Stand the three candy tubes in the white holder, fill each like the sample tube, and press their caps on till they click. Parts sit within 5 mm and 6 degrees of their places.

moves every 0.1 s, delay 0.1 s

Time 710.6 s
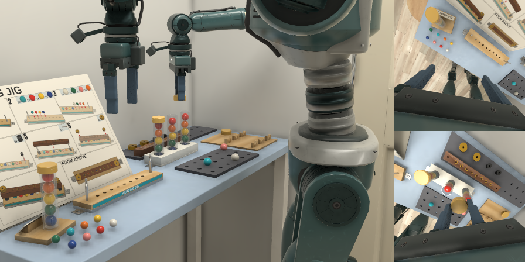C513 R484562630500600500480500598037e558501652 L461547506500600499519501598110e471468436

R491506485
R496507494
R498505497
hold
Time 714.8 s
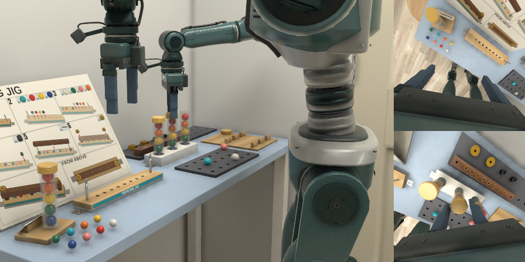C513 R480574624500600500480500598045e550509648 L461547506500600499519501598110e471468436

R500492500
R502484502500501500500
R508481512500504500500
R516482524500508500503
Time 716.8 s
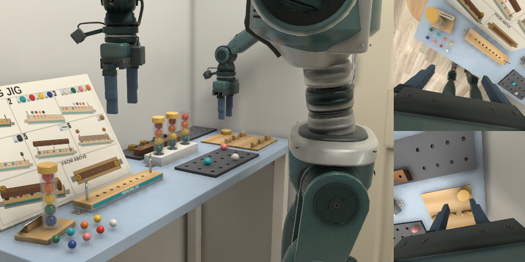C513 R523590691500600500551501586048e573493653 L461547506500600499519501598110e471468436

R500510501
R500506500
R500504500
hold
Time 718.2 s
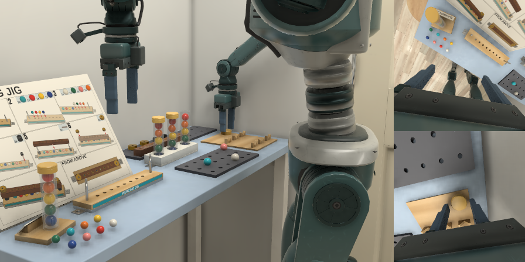C513 R524601692500600500553500585048e569501652 L461547506500600499520501598110e471468436

R501503500
hold
R500500500500500500478
hold
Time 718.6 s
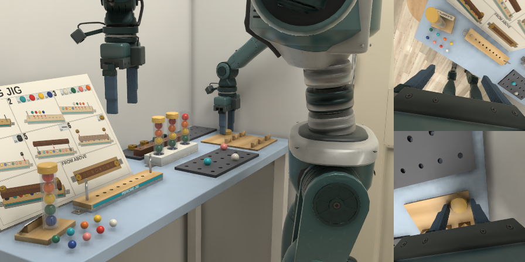C513 R524603692500600500552500585048e568502652 L461547506500600499520501598110e471468436

hold
hold
R500499500
R500492499
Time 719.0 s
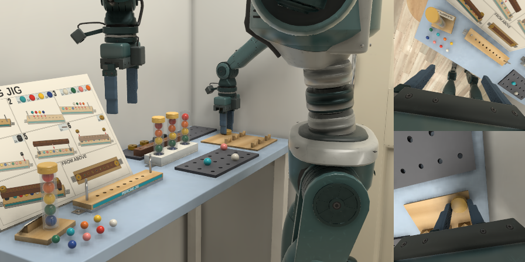C513 R524603693500600500552500585036e568502652 L461547506500600499519501598110e471468436

R499483499
R497472496
R493465490
R486464478
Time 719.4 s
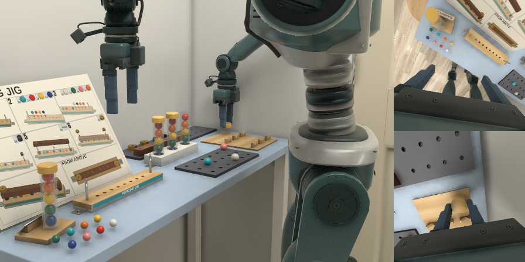C513 R523594691500600500552500585036e570497652 L461547506500600499519501598110e471468436

R479467468
R475471462
R473474460
R473475459
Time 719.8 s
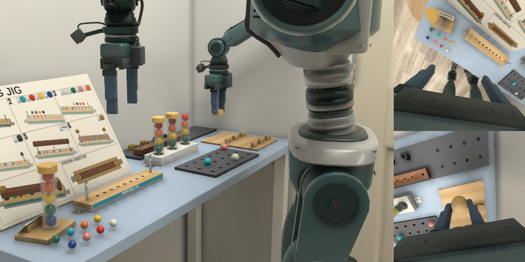C513 R516582680500600500552500585036e575489653 L461547506500600499519501598110e471468436

R473475459
R473475460
R473475460
R473476459
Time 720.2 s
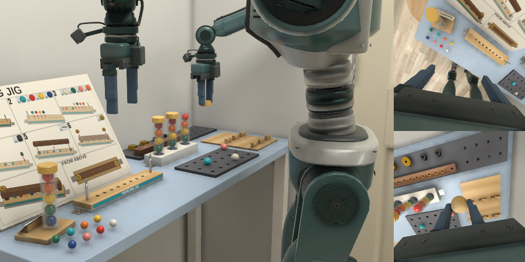C513 R504570661500600500552500585036e574488653 L461547506500600499519501598110e471468436

R473478459
R474485461
R477493464
R484502475
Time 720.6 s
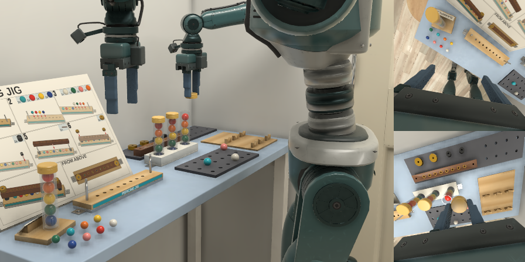C513 R493562644500600500553500585036e568494653 L461547506500600499519501598110e471468436

R491506487
R497506495
R499505497
hold
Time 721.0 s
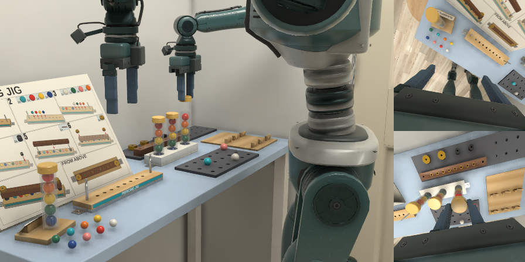C513 R490564639500600500553500585036e563498652 L461547506500600499520501598110e471468436

R499501499
hold
hold
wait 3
R500509500
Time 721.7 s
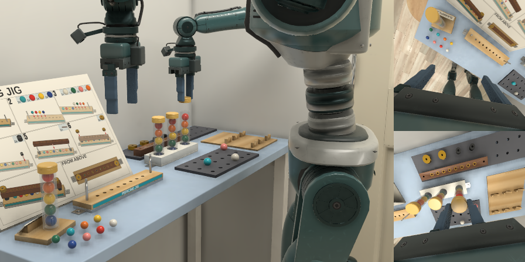C513 R489564638500600500552500585036e562499652 L461547506500600499519501598110e471468436

R501517500e498500500
R501519500e499501500
R500514500
R500511499
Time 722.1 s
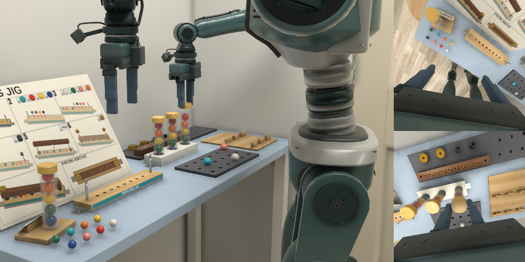C513 R489570638500600500553500585036e562499652 L461547506500600499519501598110e471468436

R500509500
R500509501
R500509500
R501511500
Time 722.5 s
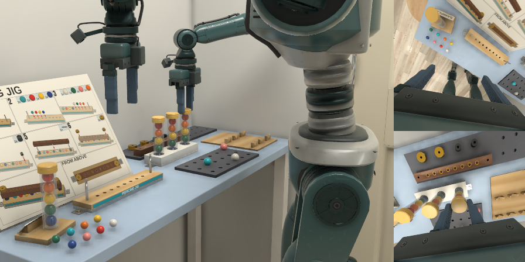C513 R489573638500600500553500585036e561501652 L461547506500600499519501598110e471468436

R501514500
hold
hold
hold
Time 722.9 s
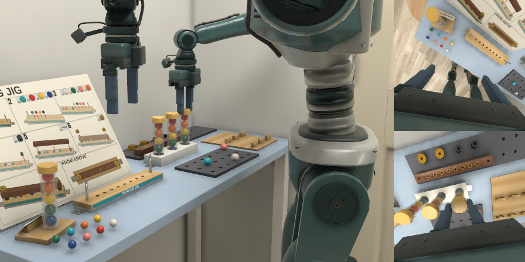C513 R489574638499600501553500585036e561501652 L461547506500600500519500598110e471468436

R502508499
R502503499
R502498500
R502495500
R501493500
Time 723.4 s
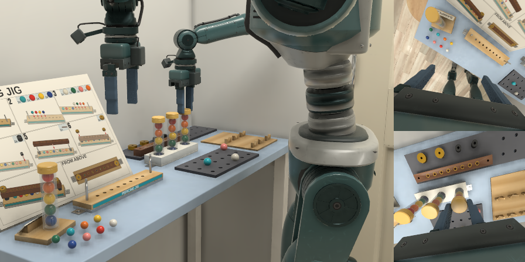C513 R489574638499600500553500585036e561501652 L461548506500600499519501598110e471468436

R501494499
R500497500
R500499500
R500499500
